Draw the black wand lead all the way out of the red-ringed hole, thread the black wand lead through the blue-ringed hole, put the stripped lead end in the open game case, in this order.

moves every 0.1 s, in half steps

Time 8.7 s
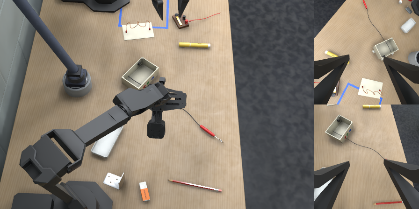C559 R517775415512588546599495485066 L521773500507588453407489466066

R502488502502500498460 L500486498496500498460
R500496512502490498460 L490490494492496500460
R499510526502476498460 L472496487482490506460
R497528546504458500460 L447506477474484515462
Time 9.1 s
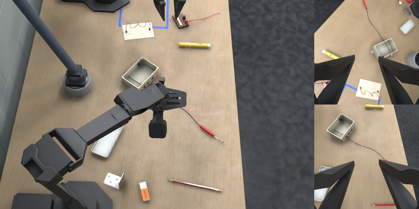C559 R517776416509588547599494492043 L520774499506587450408485464041

R494542562506446502500 L423512468466482521500
R492554578508438502500 L405522460467482527500
R488564588510434502500 L393532455469482531500
R488570594512434502500 L387546453475482535500
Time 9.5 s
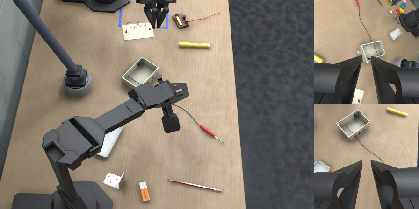C559 R515786427492587549597495525016 L506781493498579438416465459016

R486570592516434502500 L387558451481482534500
R486564586520436500500 L397564455487478534500
R486558580524440497500 L409566458491476534500
R486550572528444495500 L427570464497470534500
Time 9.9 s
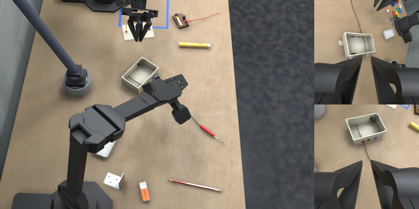C559 R513797439474582551582491556016 L491791486491573432429448453016

R486544564532448495500 L443570467499466532500
R485538556532452495500 L457564473503464528500
R489530548530460495500 L467558479503468524500
R493522540526470495500 L476546485504474518500
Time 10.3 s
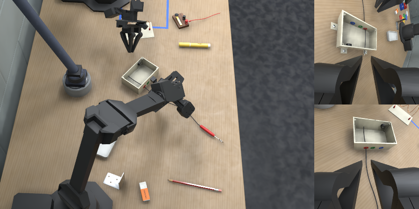C559 R510805447462575555565479573016 L484801482492572431446439442016

R495514532520478496500 L482538486504480514500
R497504524514486496500 L488526490
R498496518510492498500
hold
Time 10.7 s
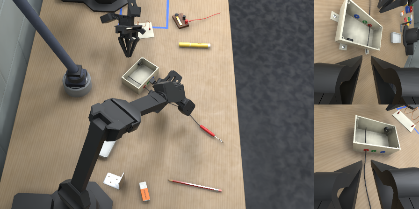C559 R509808449459572556559474577016 L482805480494573432453438437016

hold
hold
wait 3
R494500518504500502500 L496510484500502498500
R487514526504502508500 L493520468498504496500
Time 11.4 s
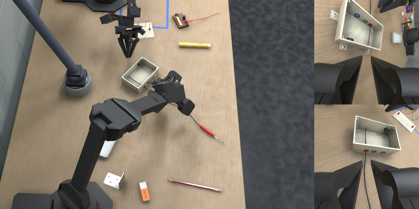C559 R509808450458571556559474577016 L482806480493574433453438437016

R481524532506502512500 L491532452496506494500
R481528534506502512500 L491538444496506492500
R487522530506502510500 L493538444496504494500
R491514524504500508500 L493536450498504494500
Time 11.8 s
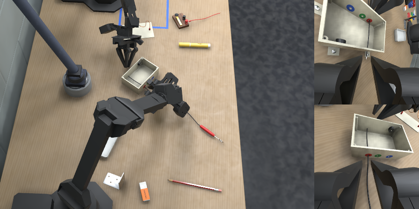C559 R505814453454567557561478576016 L480813473494573432447440440016

R496504518 L495526458
R500496514504500502500 L497518468498502498500
L497508476
hold
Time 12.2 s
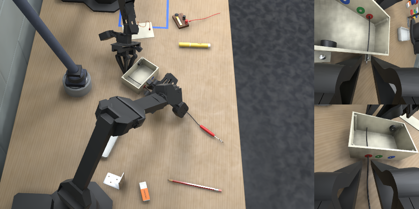C559 R505815454453566558562479575016 L480817470493574433446441440016

L500494488496500500497
hold
L502490490
L502492492498500500497
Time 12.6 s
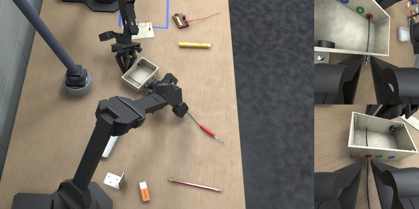C559 R505815454453566558562479575016 L480817469494573432446440441010

hold
L502492492498500500497
L502490490
L502490490496500498497
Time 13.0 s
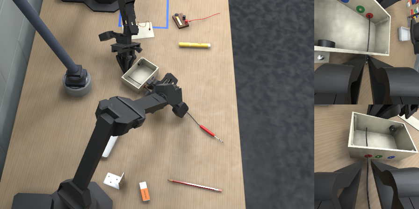C559 R505815454452566558562479575016 L480817469493574433446440440002

hold
hold
L504478492
L504456490494500498500
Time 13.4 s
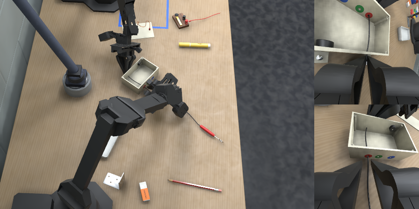C559 R505815454452566558562479575016 L479817469493574433446441440001

L502434488492500498507
L504416486
L506414486
L512422484
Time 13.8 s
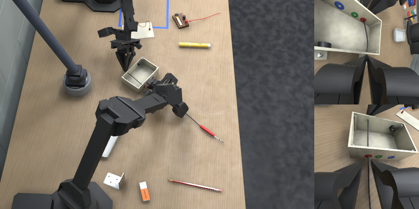C559 R505815454452566558562479575016 L479811469493574433447440440001

L516442482
L518464482494502496500
L518480482496502498500
hold
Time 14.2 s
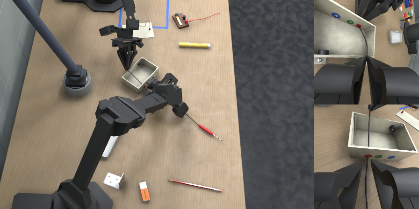C559 R505815454452566558562479575016 L481808468493573432446440441001

hold
hold
hold
R502490508504500498497 L504490492498498500513
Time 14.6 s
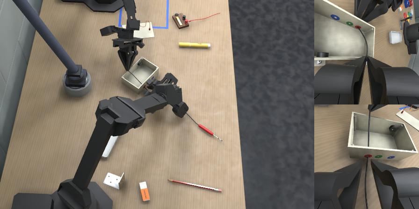C559 R505815454452566558562479575016 L482808467493573432446440441002

hold
hold
R502490506504500498497 L504490492
hold
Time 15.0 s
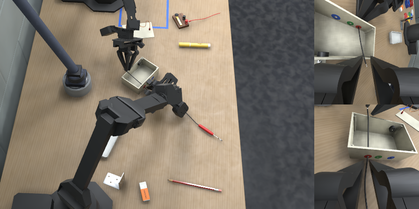C559 R505815454452566558562478575010 L482808468493574433446440440014

R502490506502500498497
hold
R502490506502500500497
R502490506
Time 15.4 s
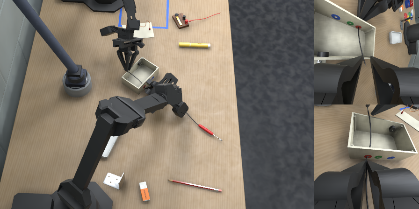C559 R505815454452566558562478575001 L482808468493574433446440440014

hold
R512490502502498498500 L506478500494500498500
R532490497502494498500 L508456512492498498500
R554488497504490498508 L517434528490498498500
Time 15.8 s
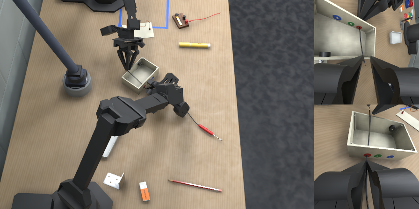C559 R506815454451566557560478577001 L482807469493574433446440440014

R572486502504486498490 L525410543488496498500
R578486514504486496500 L539400557486498498500
R577486524504486496500 L556400569488498498500
R567486530504486498500 L568402572488498498500
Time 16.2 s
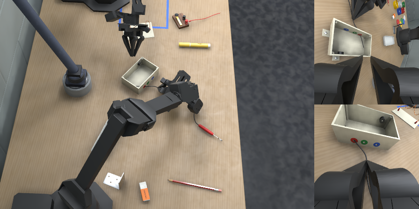C559 R517815456448566554554477581000 L488796477493571430447438442014

R557486531504484498500 L572406568488496498500
R547486527504484498500 L568412562488496496500
R537486521504484498500 L561420553
R526486515504488498500 L553426543490498496500
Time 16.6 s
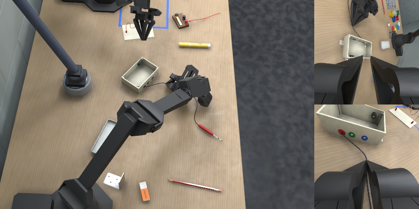C559 R523815460443565550547476585000 L497786487494569428449435443014

R516486510502492498500 L545432533
L535440527
L526450519
L520460514
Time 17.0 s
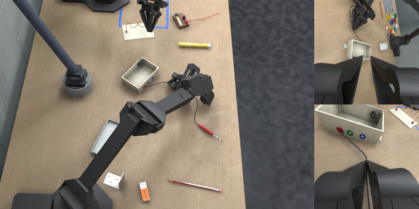C559 R524815460442565548545477586000 L502782491493568427450435444014

L514466506
hold
hold
hold
R504486504504500498520
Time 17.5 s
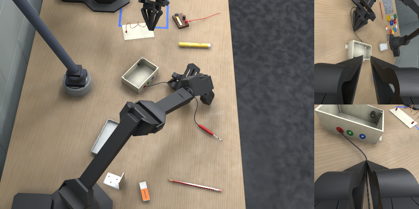C559 R524815460442565548545477586000 L503781492493568427450435444014

hold
hold
hold
hold
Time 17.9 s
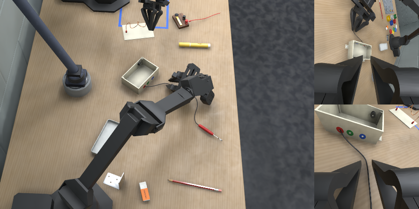C559 R525815460442565548545476586020 L503781492494568427450435444014

hold
R502466504504496496500
R498432502508490492500
R480416496510484490500
R456416489512480490500
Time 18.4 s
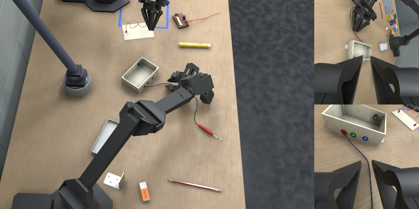C559 R523813459440566546541477588020 L503781492494568427450435444014

R436424486512478490500
R426442486510478492500
R432470492508478496500
R450498501506480498500
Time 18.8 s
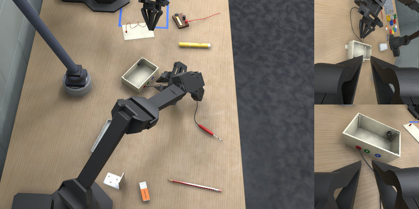C559 R512811456435565539530475592020 L503781492494568427450435444014

R468510509506482498500
R480512510
R490516508502494498500
hold
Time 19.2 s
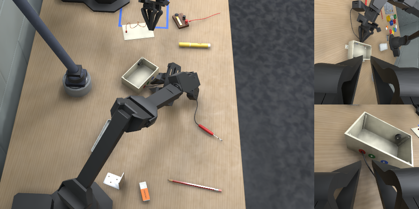C559 R509815457433565536525474593020 L503781492494568427450435444014

hold
R502492508
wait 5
R502492508504500496497
hold
R502492508504500496497
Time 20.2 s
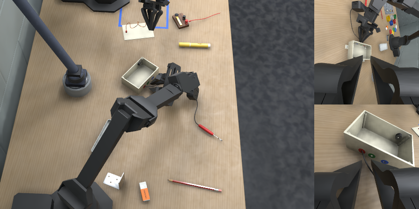C559 R509815457433565536525474593017 L503781492494568427450435444014

hold
R500490506504498498497
hold
R500490506502500498497
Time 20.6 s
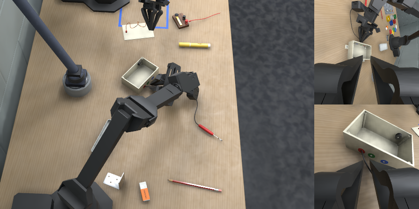C559 R509815457433565536525474593009 L503781492494568427450435444014

hold
R500490506502500498497
hold
hold
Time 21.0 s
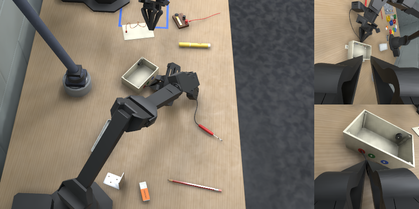C559 R508815457433565536525474593002 L503781492494568427450435444014

hold
R512488502
R528486493
R546474489502508498500
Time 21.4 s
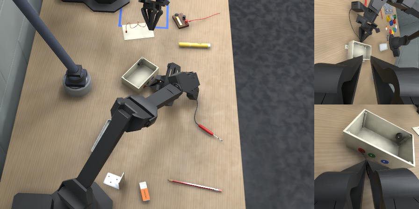C559 R509815457433565536524474593002 L503781492494568427450435444014

R564454488504520496500
R568446496504534494500
R564442510504544494500
R551440523504550494500
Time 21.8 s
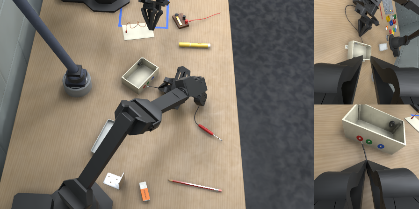C559 R517815455438566543537477590002 L503781492494568427450435444014

R537438529504550494500
R523442527504542494500
R514444520506528492500
hold
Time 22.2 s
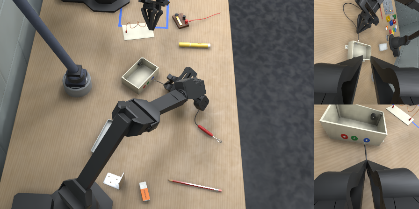C559 R521814458449567554557479579002 L503781492494568427450435444014

R506448512
hold
hold
hold
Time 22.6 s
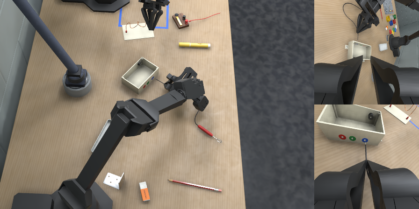C559 R522813458451567555558479578002 L503781492494568427450435444014

hold
hold
R502454512506500492500
R500458516506500490500
R498462518504500490500
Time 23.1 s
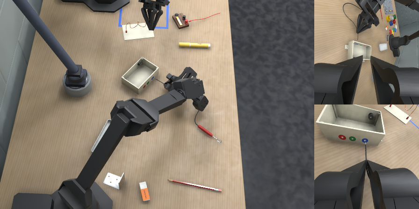C559 R521813458451568555558479578002 L503781492494568427450435444014

R498462518504500488500
hold
hold
hold
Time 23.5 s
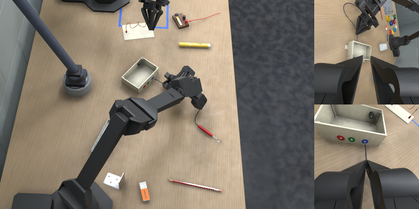C559 R520814459452569554558479579002 L503781492494568427449435444014

hold
hold
hold
hold
R506456510
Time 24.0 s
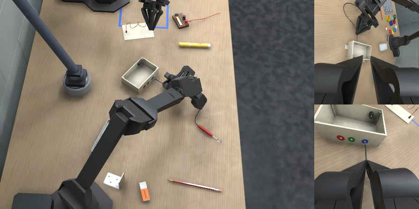C559 R520814459452569554558479579002 L503781492494568427449435444014

R506458510506500492500
R502458514
R496458516
R492458520506498494500
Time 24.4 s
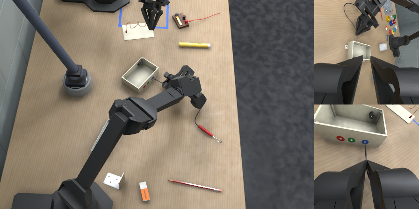C559 R519815460452570553557479579002 L503781492494568427449435444014

R490458520
hold
hold
hold
